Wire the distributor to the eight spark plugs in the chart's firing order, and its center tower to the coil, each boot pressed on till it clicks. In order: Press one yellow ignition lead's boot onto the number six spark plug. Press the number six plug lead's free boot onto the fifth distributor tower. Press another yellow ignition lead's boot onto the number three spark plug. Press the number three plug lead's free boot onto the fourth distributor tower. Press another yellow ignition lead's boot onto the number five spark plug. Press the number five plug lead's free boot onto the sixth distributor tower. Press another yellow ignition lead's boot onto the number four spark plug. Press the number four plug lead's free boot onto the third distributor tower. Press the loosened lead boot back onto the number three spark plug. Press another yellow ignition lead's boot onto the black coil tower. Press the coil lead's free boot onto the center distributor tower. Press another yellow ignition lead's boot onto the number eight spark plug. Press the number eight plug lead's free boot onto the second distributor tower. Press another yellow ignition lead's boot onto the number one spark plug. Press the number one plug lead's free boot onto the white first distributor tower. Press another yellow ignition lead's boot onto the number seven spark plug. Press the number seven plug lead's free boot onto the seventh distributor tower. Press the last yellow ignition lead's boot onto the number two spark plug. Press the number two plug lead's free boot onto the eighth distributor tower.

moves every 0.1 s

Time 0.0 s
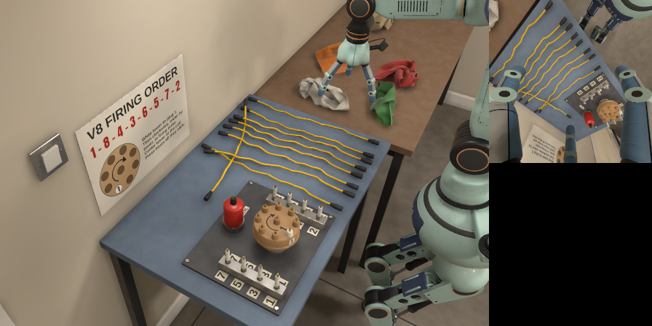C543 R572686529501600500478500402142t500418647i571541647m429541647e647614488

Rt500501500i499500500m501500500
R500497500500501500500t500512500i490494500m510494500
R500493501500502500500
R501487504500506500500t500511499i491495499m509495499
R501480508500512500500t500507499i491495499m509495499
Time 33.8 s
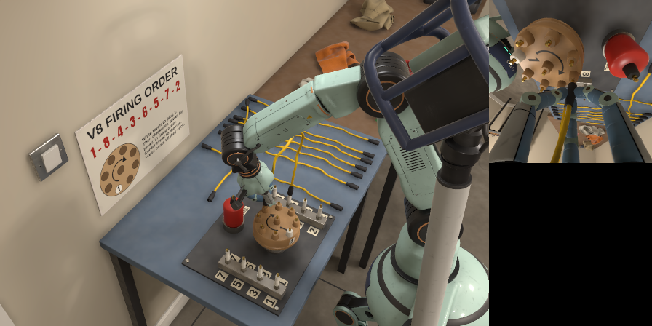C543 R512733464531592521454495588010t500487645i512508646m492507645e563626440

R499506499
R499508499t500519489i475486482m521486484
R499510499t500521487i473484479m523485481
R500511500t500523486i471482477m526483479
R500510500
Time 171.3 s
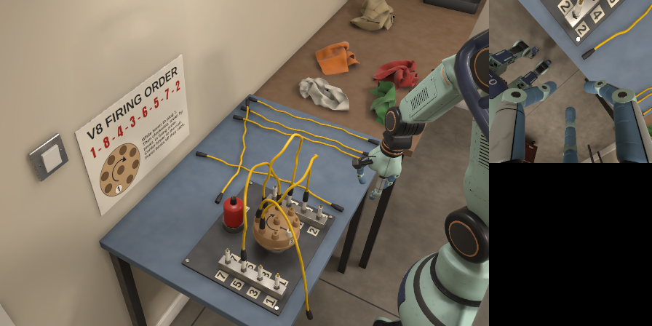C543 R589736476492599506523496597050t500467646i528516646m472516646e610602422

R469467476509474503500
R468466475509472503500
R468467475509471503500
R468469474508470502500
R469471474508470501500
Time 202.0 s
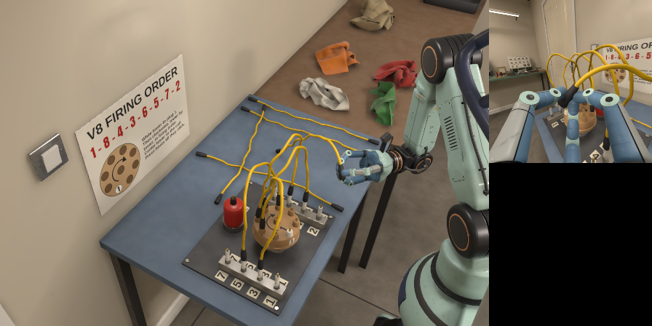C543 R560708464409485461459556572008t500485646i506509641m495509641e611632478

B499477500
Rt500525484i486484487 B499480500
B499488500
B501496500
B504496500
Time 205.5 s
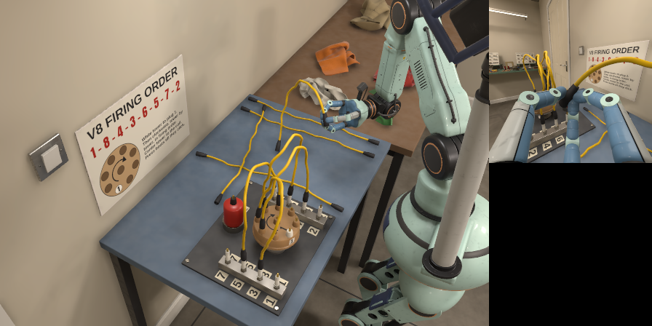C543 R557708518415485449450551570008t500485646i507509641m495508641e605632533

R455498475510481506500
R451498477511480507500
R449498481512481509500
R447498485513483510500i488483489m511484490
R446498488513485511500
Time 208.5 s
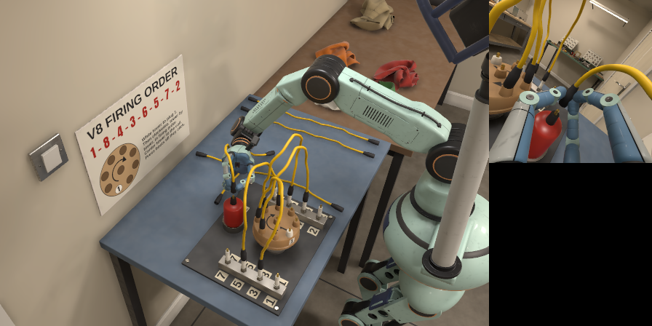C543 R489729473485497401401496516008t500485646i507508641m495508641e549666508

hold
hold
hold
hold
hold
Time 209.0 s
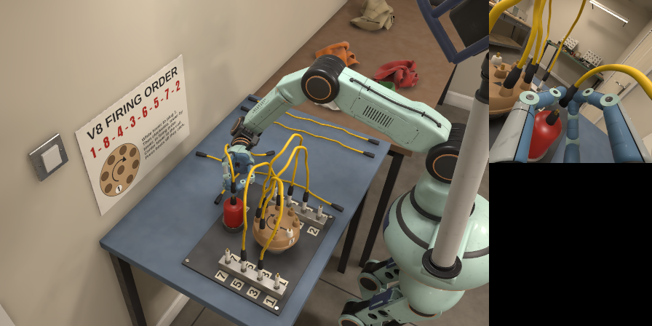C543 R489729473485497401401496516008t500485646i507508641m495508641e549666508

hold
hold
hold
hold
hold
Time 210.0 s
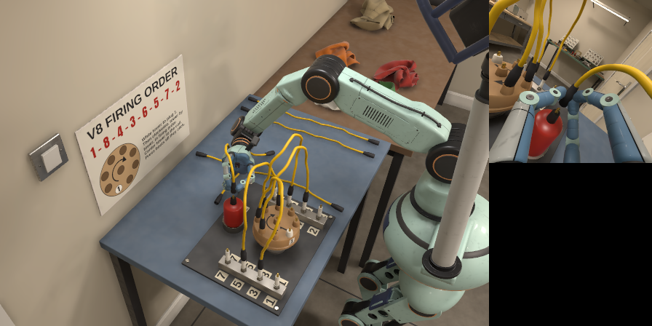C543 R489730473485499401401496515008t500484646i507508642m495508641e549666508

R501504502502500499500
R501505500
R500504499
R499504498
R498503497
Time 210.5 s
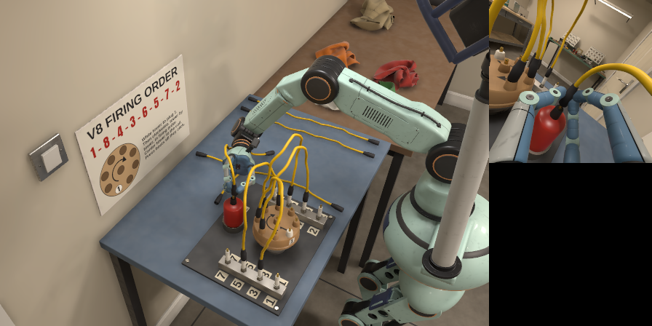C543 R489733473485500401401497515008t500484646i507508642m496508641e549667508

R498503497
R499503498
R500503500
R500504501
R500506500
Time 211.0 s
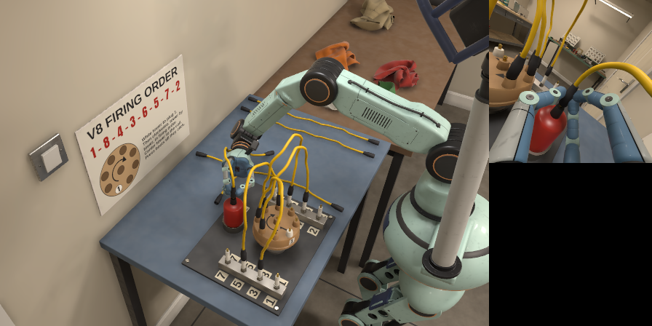C543 R489734472485500401401497515008t500484646i507508642m496508641e548669508

R500508500
R500510500
R500511500t500528481i488484489m507485491
R500510500
R500507500t500525485i481487485m512486487
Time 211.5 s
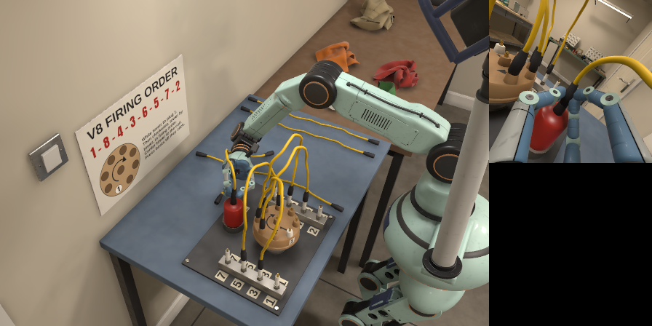C543 R489736472485500401401497515008t500484646i510507642m498508640e548671508

R499505500
R499503500
hold
hold
hold
R500500501
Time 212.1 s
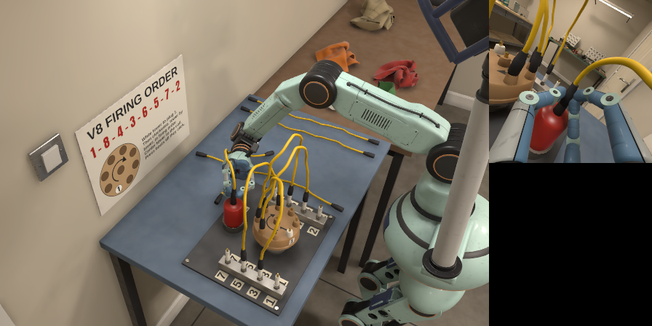C543 R489736472485500401401497515008t500484646i509508642m498508640e548671508

R500497501
hold
Rt500524486i484486487m514486487
hold
hold
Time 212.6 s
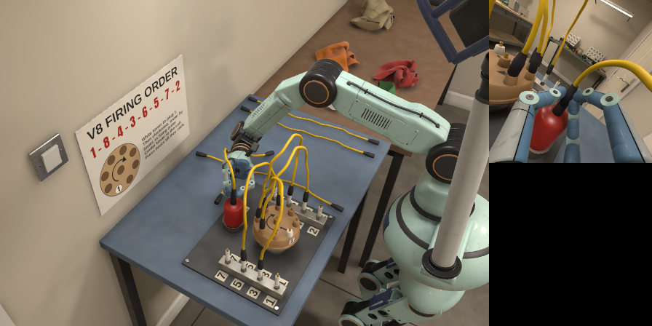C543 R489736472485501401401497515008t500484646i507508641m497508640e548670508

R500500500t500513494i492493495m508492494
R500501500t500501500i499500500m501500500
Rt500498500i502501500m498501500
R500501500t500496499i503502500m497502500
Rt500489499i510505501m488504502
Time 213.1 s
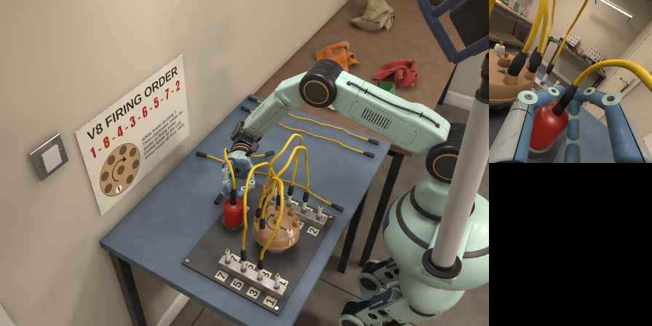C543 R489736473485500401401497515012t500482647i509510642m495510641e548670508

R500501500t500484499i515506503m483507504
R500501501t500488501i516505504m481505505
R501500503
R501500508t500500501i506502502m492501502
R502500513m496501501
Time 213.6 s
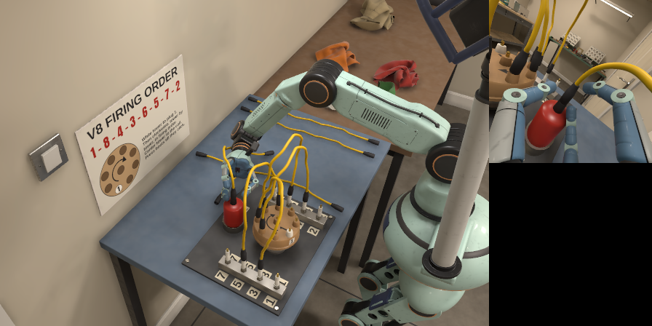C543 R489736474484501401401497515046t500467647i526516646m475516646e548671509

R505500522m497501501
R509500531499501499500
R517497536497503496500i501500500m499500500
R526493535495504493500
R536489529494506491500
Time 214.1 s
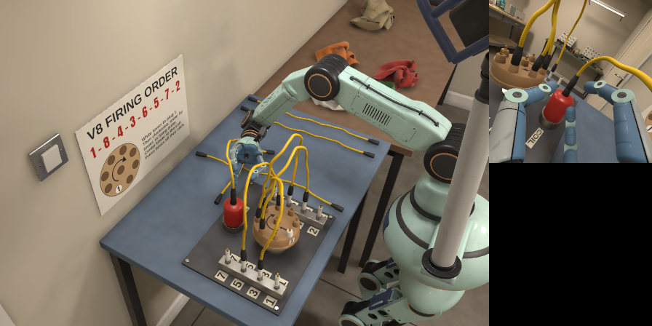C543 R497735490480497402402503519048t500468647i528516646m472516647e554670518

R543486523493508489500
R545484519496506491500
R543483517500501495500
R539483515506495501500
R535484513512488506500
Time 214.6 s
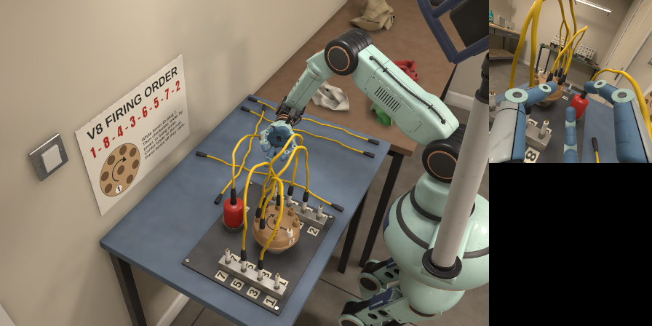C543 R520726501473497404405515526049t500468647i528516646m472516646e567655526

R531484512517482509500
R528484512519479511500
R527484512520477512500
R527483512519475512500
R528481512518474512500
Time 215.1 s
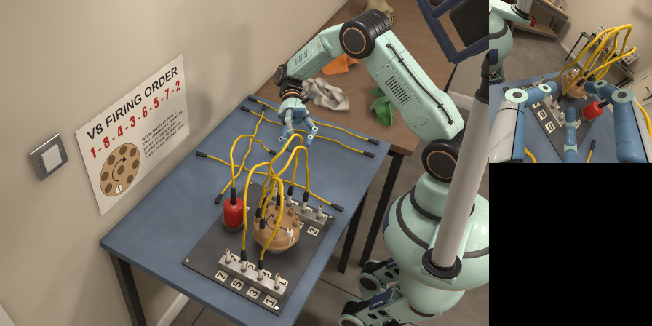C543 R538718507508529405401492490049t500468647i528516646m472516646e574640520

R528480513517474511500
R526477514517473510500
R524475515516472510500
R517473515514472510500
R510472515514472510500
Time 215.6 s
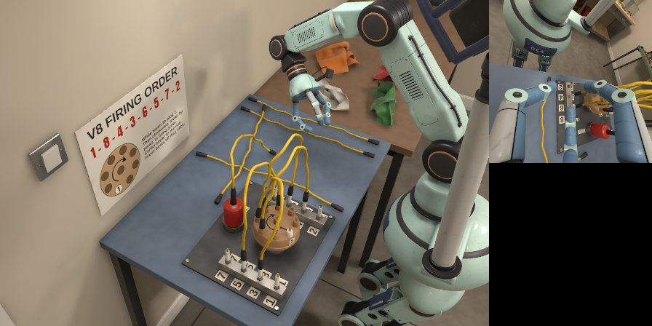C543 R552706515540559430421484441049t500468647i528516646m472516646e580624508

R499473514513471510500
R488476512511471510500
R477481510509470509500
R469484508508469508500
R464489505507469507500
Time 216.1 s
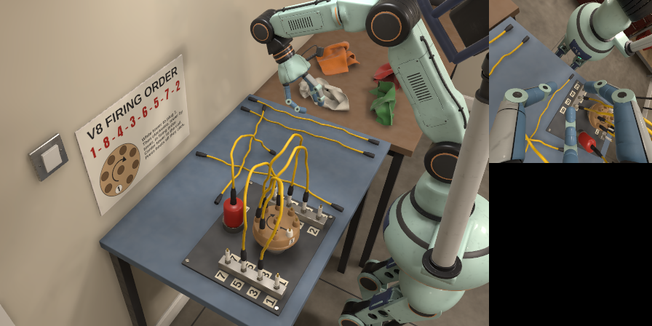C543 R545695523555578471467489406049t500468647i528516646m472516646e580619497

R461492503505470506500
R458495502503469505500
R455498502503468504500
R452501502502469504500
R450504503500470503500
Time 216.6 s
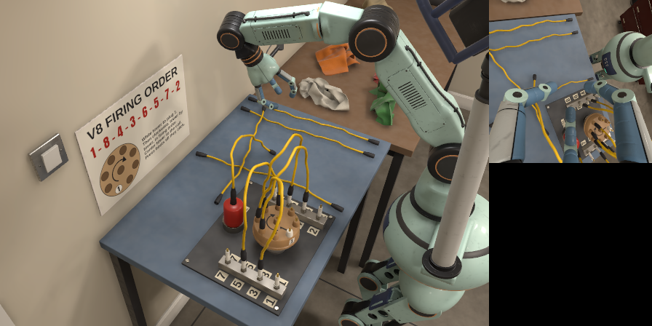C543 R522692527553584509525494403049t500468647i528516646m472516646e568626490

R450511505498470501500
R453518507497471500500
R462526510495474498500
R473533512494478496500
R486538514494483494500
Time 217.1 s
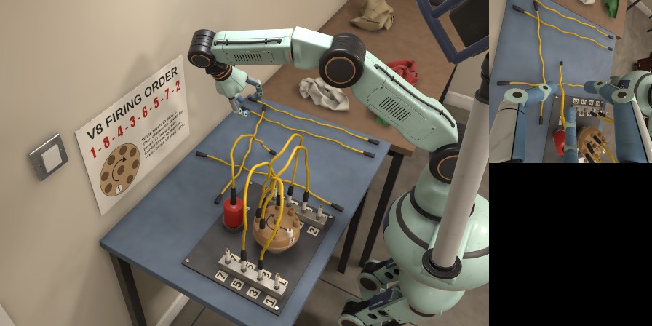C543 R499703532546584527569485429049t500468647i528516646m472516646e553643490

R498537514495488494500
R505532512496494496500
R508523508498498498500
R508516505
R505508503
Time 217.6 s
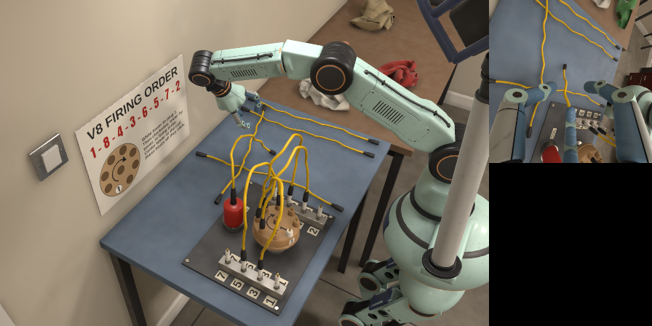C543 R501718538549583527575476438049t500468647i528516646m472516646e550649493

R502504501500500500500
hold
R500500500
hold
hold
R501496501t500496500i503502500m497502500
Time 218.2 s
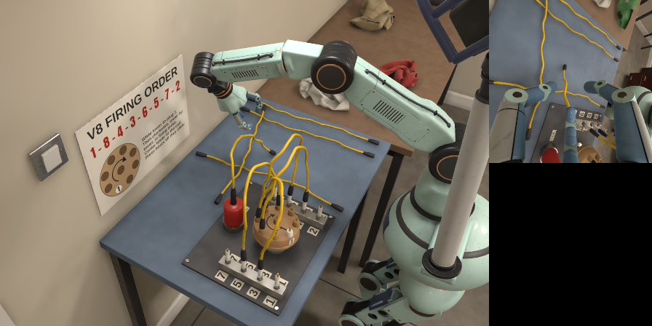C543 R502719538549583527575476438049t500468647i528516646m472516646e550649493

R503492502500499501500
R510491505498498502500
R517494508496498504500
R524501512495497506500m499500500
R530509514494497508500
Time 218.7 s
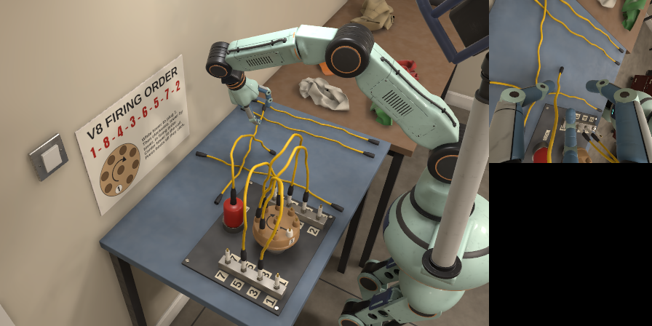C543 R509717541543587525578478442056t500464647i531518646m469518647e558638495

R531521514493499511500
R528532513493501513500
R522540511494503514500
R514543508494504515500
R506543506496504514500
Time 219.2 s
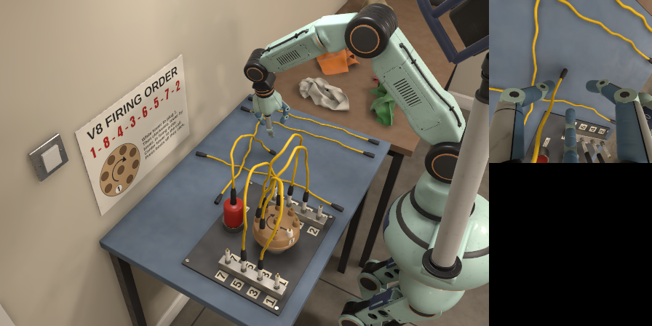C543 R522738547519597513581492441056t500464647i531518646m469518647e570628500

R502542504497504511500
R500535503498502506500
R500527502499501503500
R500518501
R500510501
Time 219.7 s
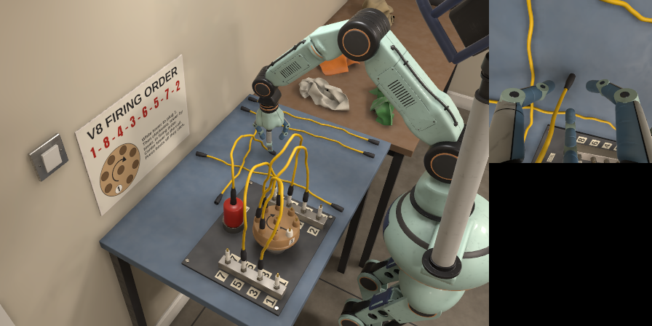C543 R522753549511599510579497439056t500464647i531518646m469518647e568634506

hold
R500501500
hold
hold
hold
R501503499499504499500t500506500i491495500m504498500
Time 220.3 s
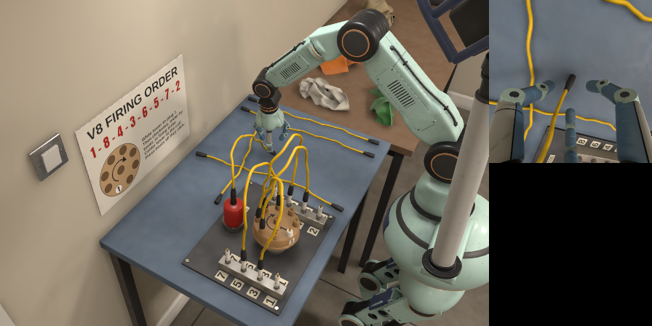C543 R522754549511599510579497438056t500464647i531518646m469518647e568634506

R503508497498507499500
R503514498497507499500i496498500m504498500
R503518500498506500500t500506500i497498500m504498500
R501519502499504500500m504498500
R500518503m504498500
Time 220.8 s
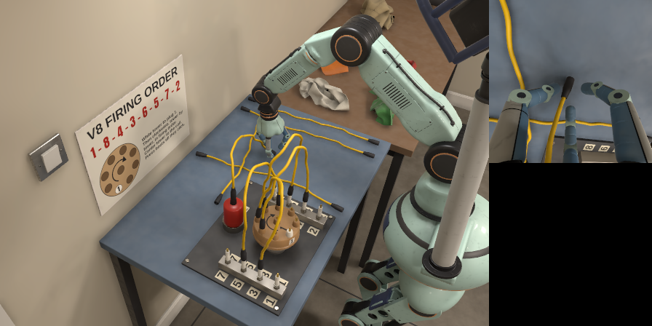C543 R523761548513599505572494431040t500473647i524514647m474515647e565639509

R499514504t500503499i496498499m504498499
R499510503t500500499i499500500m502499500
Rt500499500
R500502500t500499500
R500500500
hold
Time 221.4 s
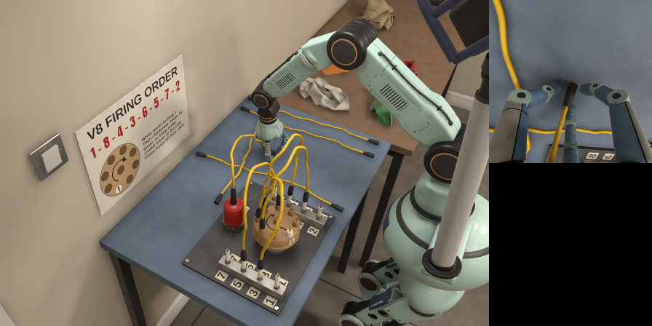C543 R523766549513599505572494431036t500474646i522513646m477513646e563642511

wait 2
Rt500504500i496497500m504498500
R499499500501500499500
Rt500504500m504497500
Rt500504500i496498500m504497500
Rt500504500i496498500m504497500
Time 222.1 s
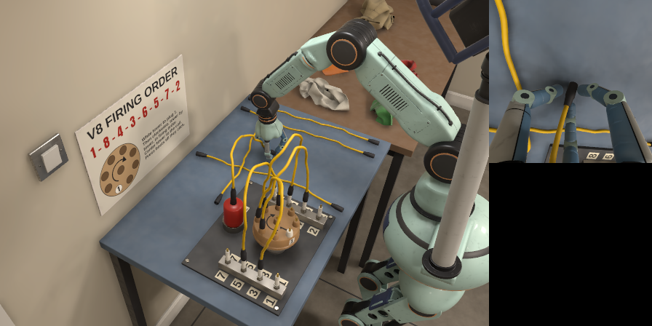C543 R522766549514599506572494430026t500479646i518510646m482511647e563643510

Rt500504500i496498500m504498500
Rt500504500i496497500m504498500
Rt500504500i496497500m504498500
Rt500504500i496497500m504498500
Rt500504500i499500500m505497500
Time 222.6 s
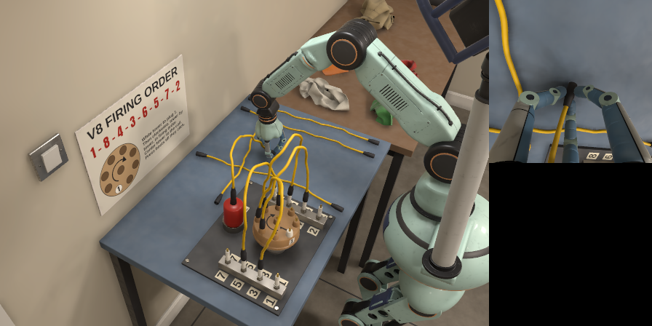C543 R522766549514599506572494430015t500484647i513507647m487508647e563643510

Rt500501500i498499499m502499499
Rt500509495i486492492m513492492
Rt500518489i476486483m522487483
Ri477487484m521487485
Rt500516491i479487485m519488487
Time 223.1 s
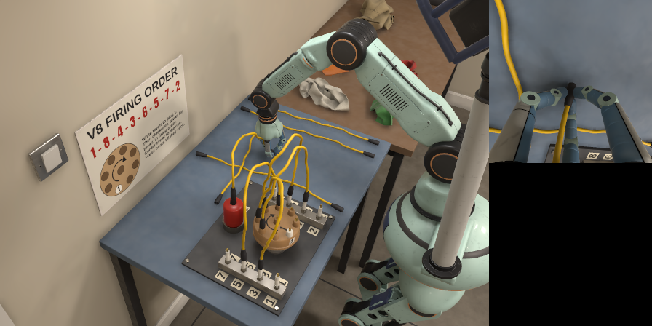C543 R523766549514599506572494430010t500486646i511507646m490507645e563643510

hold
hold
R500495500m517487488
R500487499
R500476498
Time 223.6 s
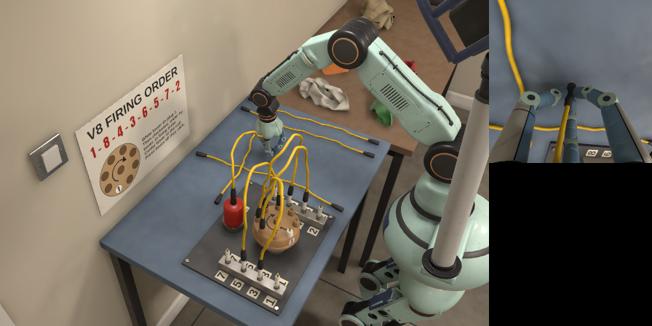C543 R522763549514599506572494430010t500486646i511507646m490507645e564641509

R500467496
R500458491
R500451487
R500450481t500517491i478486484m518486487
R500451477t500520488i475484480m521485484
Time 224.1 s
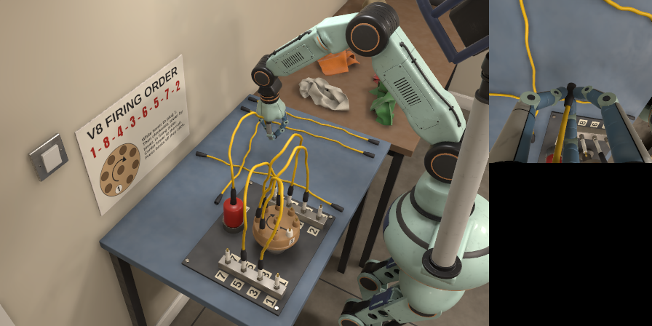C543 R522740543513599506572495431010t500486646i511507646m490507645e572627501

R500451475t500522487i473483478m524483482
R499452472t500523486i472482476m525483480
R499454471
R499455470
R499455468
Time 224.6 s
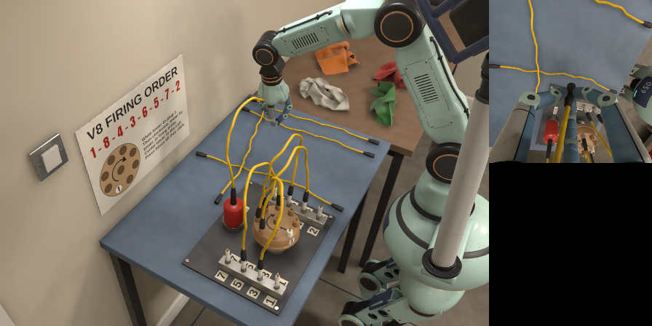C543 R522716530514599507572495430009t500486646i511506646m491507645e583614489

R498456467
R498458466
R498458465i472482476m523482481
R497460463499500500500
R496461462499501501500
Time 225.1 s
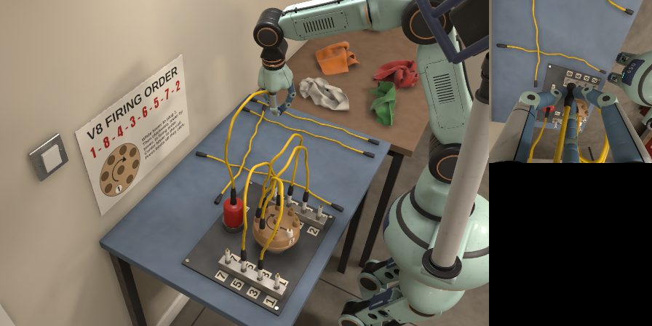C543 R521690509513599507572495430009t500486646i511506646m491506645e592608479

R496463461499504502500
R496465458499506504500
R497469456499509506500
R497472454499511508500
R499477452499512508500
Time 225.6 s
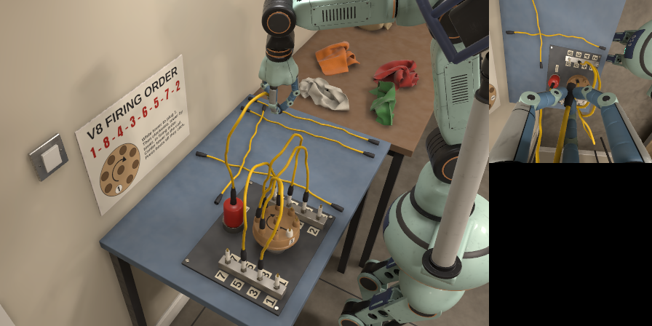C543 R518673488506600506563501423009t500486646i511506646m491506645e601604473

R502482450499512508500
R507489449498512509500
R513496450498512509500t501523485i472481476
R521504454497512509500
R528511458497512509500
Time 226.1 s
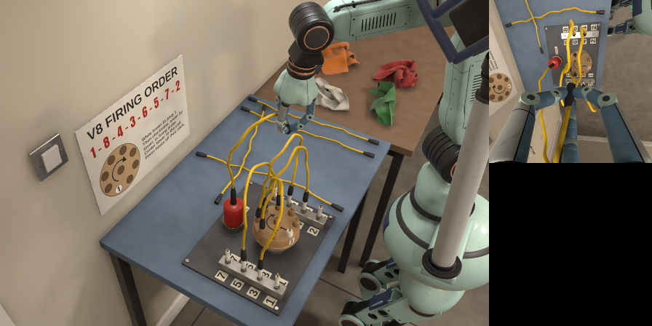C543 R523667458488599505541510409009t500486645i511506646m490506645e615601471

R535518465496512508500
R538523472496512508500t501523486m522482482
R538530479495512509500
R534536485495512509500
R525542492495512508500
